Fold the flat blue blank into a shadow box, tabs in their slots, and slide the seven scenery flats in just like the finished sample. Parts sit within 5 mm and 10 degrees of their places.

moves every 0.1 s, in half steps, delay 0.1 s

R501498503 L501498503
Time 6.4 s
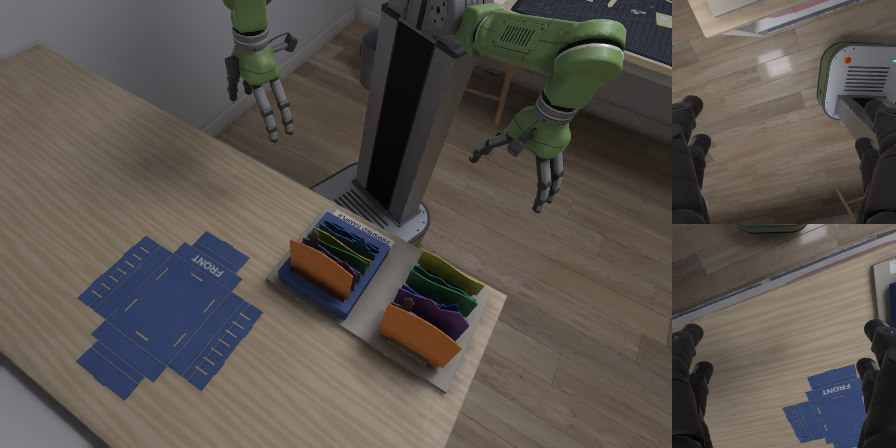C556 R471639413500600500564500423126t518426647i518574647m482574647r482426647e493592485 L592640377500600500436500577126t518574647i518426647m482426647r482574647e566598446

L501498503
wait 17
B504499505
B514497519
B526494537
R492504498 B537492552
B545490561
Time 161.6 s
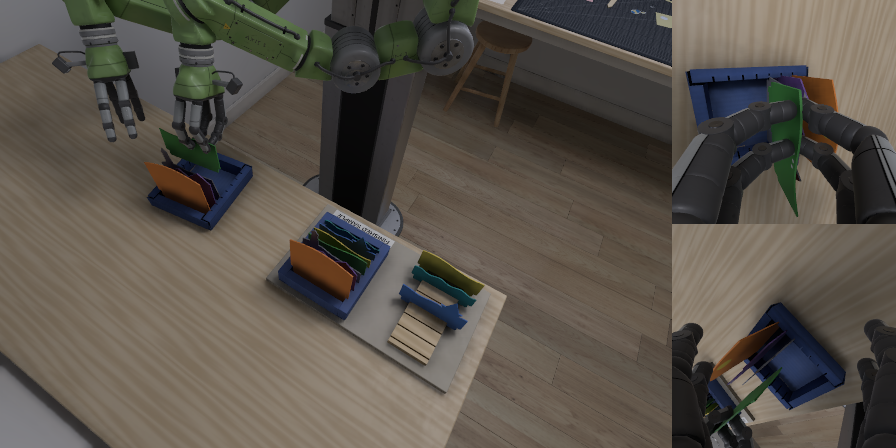C556 R403649410513589455473547584126t519426647i518574647m482574647r482426647e453627476 L444649399497591459458462418000t518515647i518502640m482502641r482516647e518619431

L503556502498502499500
L503568502
L503562502500502500500
L504546500500502500500
L503528499
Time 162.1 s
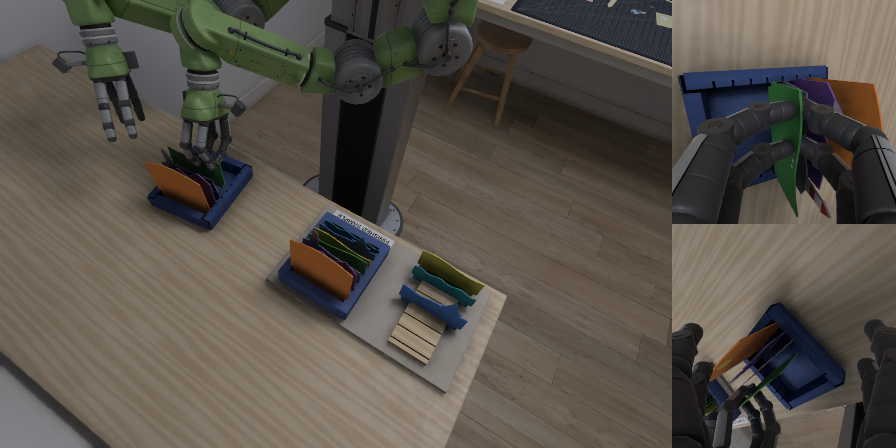C556 R403649410513589455473546584126t519426647i518574647m482574647r482426647e453627476 L444664399497591459456462418000t518515647i518502640m482502641r482516647e520627432

hold
hold
hold
hold
L503506502
L503512502
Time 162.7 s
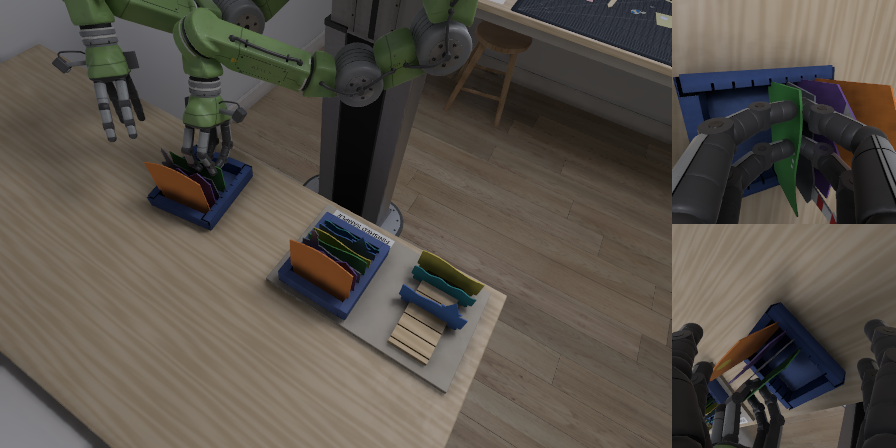C556 R403649410513589455473547584126t519426647i518574647m482574647r482426647e453627476 L444667399497591459456462419000t518515647i518502640m482502641r482516647e520628432

L503510499
hold
Lt500502499i500504498r500500499
Lt500503498
L503502499t500503499
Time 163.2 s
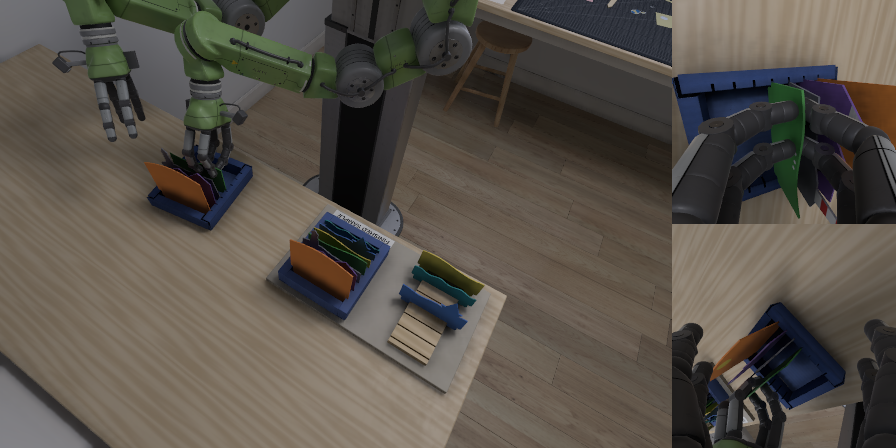C556 R403650410513589455473547584126t519426647i518574647m482574647r482426647e453627476 L444667399497591459456462419000t518519646i518505639m482505640r482519647e521629432

L502494501t500500499i500501500r500497499
L503488502t500496499r500495498
L503488502t500493499r500494499
hold
Lt500498501r500498500
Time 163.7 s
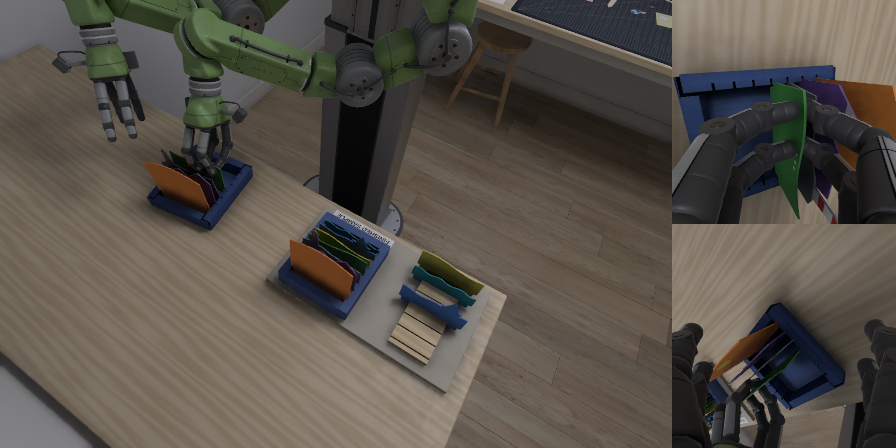C556 R403649410513589455473547584126t519426647i518574647m482574647r482426647e453627476 L444666399497591459456462419000t518517646i518503640m482504640r482517647e520628432

Lt500498500i500503498r500497499
Lt500497500
L503502499t500496499i500504498r500496499
L503504499500498500500t500495498r500495498
Lt500495498r500494498
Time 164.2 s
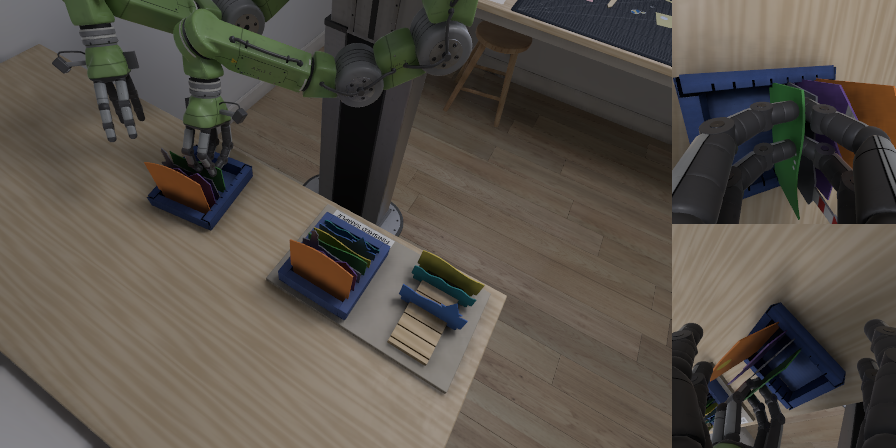C556 R403649410513589455473547584126t519426647i518574647m482574647r482426647e453627476 L444666399497591459457462418000t518516647i518504640m482504640r482517647e520628432

hold
hold
L503504502
L503510502
L503508502
hold
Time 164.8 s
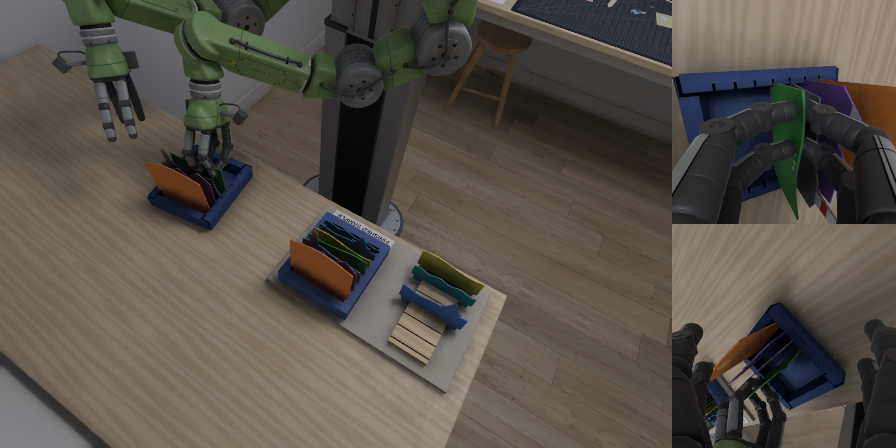C556 R403649410513589455473547584126t519426647i518574647m482574647r482426647e453627476 L444667400497591459457462418000t518517647i518504639m482504640r482517647e520629432

Lt500500499i500503499r500499500
Lt500499499
Lr500498499
L503496499t500495498r500496498
L503490499t500493498i500501500
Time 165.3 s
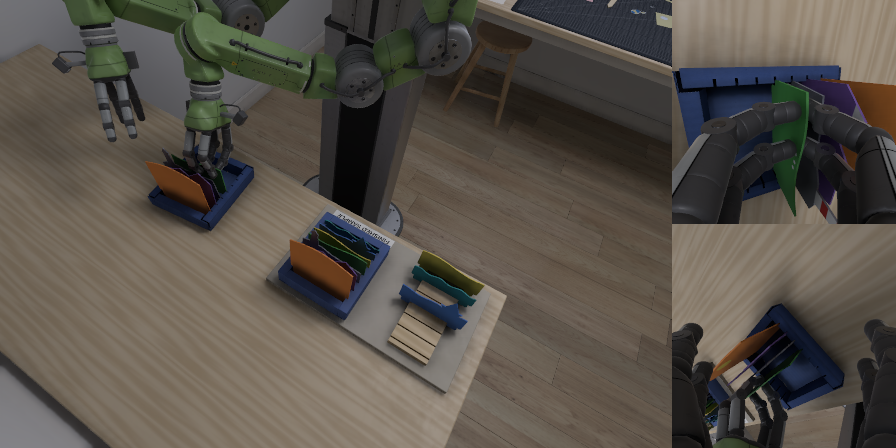C556 R403650410513589455473546584126t519426647i518574647m482574647r482426647e453627476 L444668400497591459457462418000t518518647i518505639m482504640r482518647e521629432

L503490499t500491497r500495498
hold
hold
Lt500500501r500499500
Lr500498500
